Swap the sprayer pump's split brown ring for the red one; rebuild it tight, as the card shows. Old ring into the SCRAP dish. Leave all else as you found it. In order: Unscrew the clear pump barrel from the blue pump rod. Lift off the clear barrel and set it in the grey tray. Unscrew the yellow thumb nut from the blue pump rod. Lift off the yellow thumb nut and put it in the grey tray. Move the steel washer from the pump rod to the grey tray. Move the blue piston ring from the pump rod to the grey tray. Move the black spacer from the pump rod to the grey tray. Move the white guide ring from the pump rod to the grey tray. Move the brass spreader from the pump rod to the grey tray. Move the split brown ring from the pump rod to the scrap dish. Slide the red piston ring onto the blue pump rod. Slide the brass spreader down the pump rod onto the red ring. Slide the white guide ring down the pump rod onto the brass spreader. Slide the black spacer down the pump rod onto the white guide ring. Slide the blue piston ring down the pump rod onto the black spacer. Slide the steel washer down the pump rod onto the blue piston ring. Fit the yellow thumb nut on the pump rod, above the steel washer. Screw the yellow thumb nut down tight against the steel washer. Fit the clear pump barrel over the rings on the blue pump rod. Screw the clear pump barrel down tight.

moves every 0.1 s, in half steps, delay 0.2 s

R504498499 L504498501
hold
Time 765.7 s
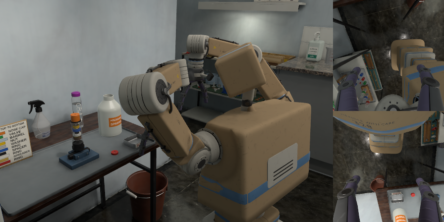C521 R525594514500600500423500436126t500426646i500574647e580548531 L493612458500600500577500564126t500575646i500426647e486549399

hold
R502498501 L502496499
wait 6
R504494499 L504496499
R504486499e500490500 L504488499e509486496
R504476499e501480498 L504476499e518472494
R504464499e499468496 L502464499e518458494
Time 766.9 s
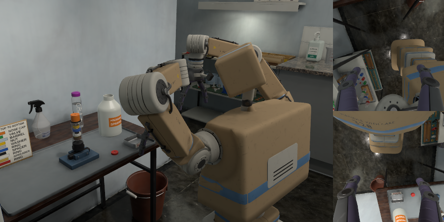C521 R525594514500600500423500436126t500426646i500574647e580548531 L493612458500600500577500564126t500575646i500426647e487548398

R504456499e499464498 L502454499e518450496
R502446499e498460499 L502446501e521444497
R502444499e498462501 L504442501e525444498
R504448501e498462499 L504448499e519448499
R504452501501500502500e499460498 L502452499e511452497
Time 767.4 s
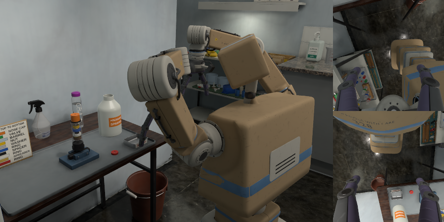C521 R525583514500600500423500436126t500426646i500574647e581538531 L493601458500600500577500564126t500575646i500426647e493536397

R504454501e499460498 L502454501e509452498
R502454499e499458496 L502452501e510450501
R504456499e502456494 L504456501e506452500
R504456499e503456495 L504454499501500502500e507452498
R504456501e503456495 L502456499e506452500
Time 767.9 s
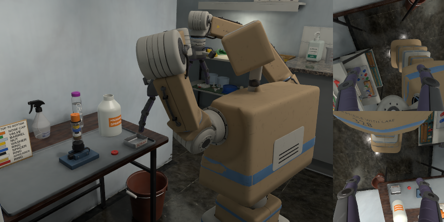C521 R525571514500600501423500436126t500426646i500574647e581527530 L493589458500600500577500564126t500575646i500426647e496523397

R502456501e503456495 L502454501e508452500
R502454501e504454493 L502452501e508450502
R504454499e504454493 L504452501e508450502
R504452499500500500500e505452495 L504454499e506450502
R502454501e504452493 L502456499e504452501
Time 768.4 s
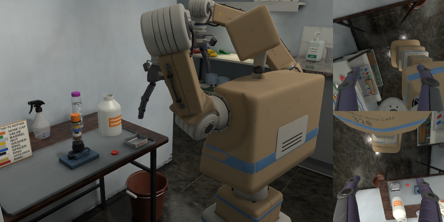C521 R525560514500600501423500436126t500426646i500574647e583515528 L493578458499600501577500564126t500575646i500426647e498511396

R502452501e504452493 L502452501500500500500e506450502
R504454501e503454495 L502452501e507450504
R504454501e503456497 L504452501e507452504
R504456501e503456497 L504456501500500500500e503454503
R502458499e501458496 L504458499e499456502
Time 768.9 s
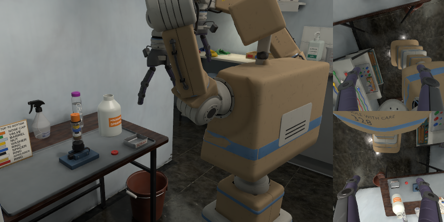C521 R525549514500600501423500436126t500426646i500574647e584503526 L492566458500600500577500564126t500575646i500426647e500498396

R502462499e501456496 L502462499e495456503
R504470501e501460496 L502470501500500500500e491462502
R504482501e501474496 L502482501e493476502
R504492501498500499500e503490497
hold
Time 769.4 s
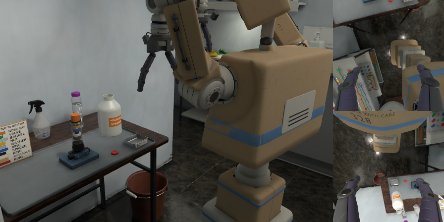C521 R525540514500600500423500436126t500426646i500574647e585492525 L492558458500600500577500564126t500575646i500426647e499489397

R504496499
hold
hold
hold
R504498501498504499500
R503496503494514500500
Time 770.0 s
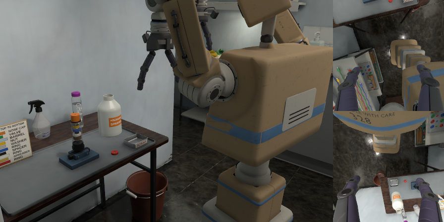C521 R525540514500600500423500436126t500426646i500574647e586492525 L492558458500600500577500564126t500575646i500426647e499489396

R504496509489528501500e511494513
R502496515484542500500e520488520
R501496521480552499500e524488527
R498496531477562500500e529488532
R498500545475574500500e536486536
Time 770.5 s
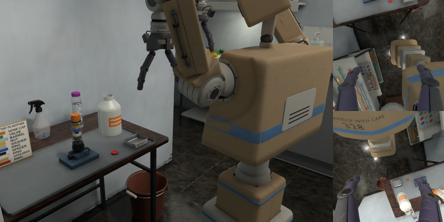C521 R525539516499599488409495460126t500426646i500574647e589490529 L492557458500600500577500564126t500575646i500426647e499489396

R500504560477580500500e541486540
R507512574480586499500e547488541
R515520591485592496500e551490543
R530530603489592493500e553492543
R551540613494594490500e557494544
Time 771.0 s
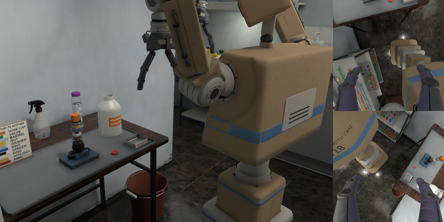C521 R524542533486596474405495531126t500426646i500574647e600487539 L492558458500600500577500564126t500575646i500426647e499489396

R570548616500590485500e558498540
R588552612505586483500e554500537
R599552601508576479500e548504531
R611550590511568476500e544506528
R613544574513558474500e537506524
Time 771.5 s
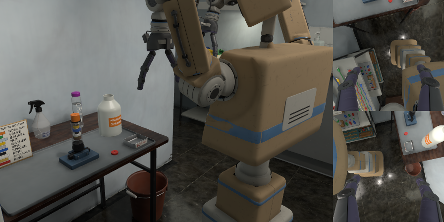C521 R542555561482597485454505589126t500426646i500574647e615487551 L492557458500600500577500564126t500575646i500426647e499489396

R608536560513548474500e530506518
R590526543512536478500e521506514
R573518530509528482500e514504510
R549510517506518487500e507502506
R525504509504508493500
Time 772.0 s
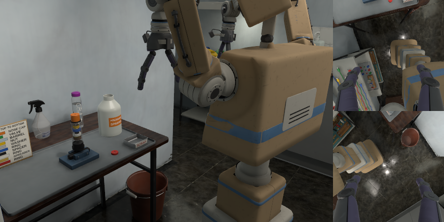C521 R567564576497600498492501600126t500426646i500574647e625489556 L493557458500600500577500564126t500575646i500426647e499489396

R508500502
hold
hold
hold
hold
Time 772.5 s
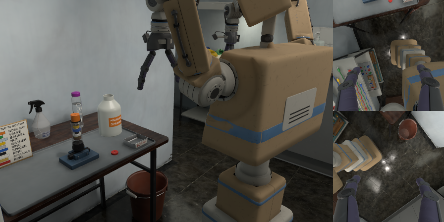C521 R570565577500600500496500600126t500426646i500574647e625489556 L493557458500600500577500564126t500575646i500426647e499489396

R503496497
R503494497
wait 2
R502498499
hold
L502496499
L498494499505498497500
L492490500509494496500
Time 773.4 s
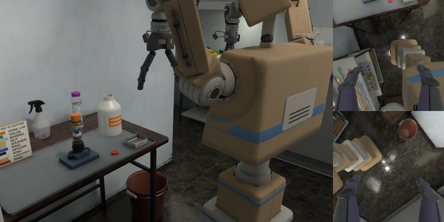C521 R571565577500600500496500600126t500426646i500574647e625489556 L493557458500600500577500564126t500575646i500426647e499489396

L485488500516492494500
L481486501521490491500e491526464
L475484500526490488500e489534458
L471482499528488487500e484542452
L466482497533486484500e477552448
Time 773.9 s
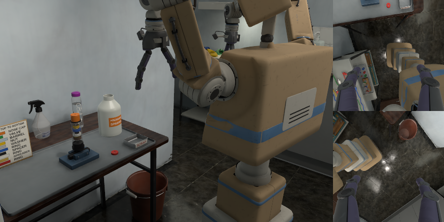C521 R571565577500600500496500600126t500426646i500574647e625489556 L489555459506599513572487568126t500575646i500426647e497494389

L461486498536486481500e471562447
L457488499539488477500e466572449
L456496501540490475500e459582454
L455502505540492475500e454590463
L458510511538496473500e447596475
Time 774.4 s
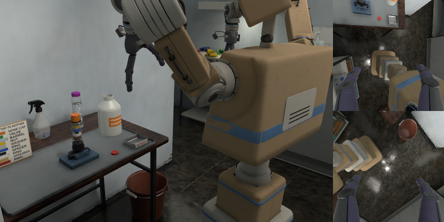C521 R571565576500600500496500600126t500426646i500574647e625489556 L479552459520588544559454566126t500575646i500426647e488512375

L461520521536500472500
L468528533532504471500e436596508
L477536548528508472500e431594527
L488542561521514475500e426584544
L499548572516520479500e424574567
